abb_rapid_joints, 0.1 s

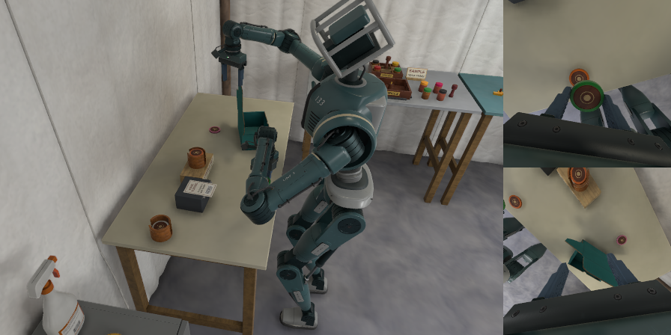R joints 104 54 -83 96 101 -107 -16, 458 -277 367, 0 0 -100, 87 -49 0, 72. L joints 55 28 -79 128 60 -102 60, 286 60 121, 2 -2 -100, -55 -84 1, 58. Torso joints 455. Base. Camera 233 1113 1011, 7 -78 -62, -99 -12 3
T_ROB_R: MoveAbsJ [103.8,53.7,-82.6,96.4,100.7,-107.1,-16.1], vmax, fine, tool0;
T_ROB_R: g_MoveTo 71.9;
T_ROB_L: MoveAbsJ [54.5,28.0,-78.6,127.8,60.0,-102.1,59.6], vmax, fine, tool0;
T_ROB_L: g_MoveTo 58.0;
Set_torso [455.2];
Set_base [0.0,0.0,0.0];

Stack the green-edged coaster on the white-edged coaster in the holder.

T_ROB_R: MoveAbsJ [104.0,53.8,-82.5,96.9,100.9,-107.3,-15.5], vmax, fine, tool0;
T_ROB_L: MoveAbsJ [54.5,28.2,-78.6,128.3,60.0,-102.3,59.8], vmax, fine, tool0;
T_ROB_L: g_MoveTo 53.9;
Set_base [31.6,-15.0,-2.9];
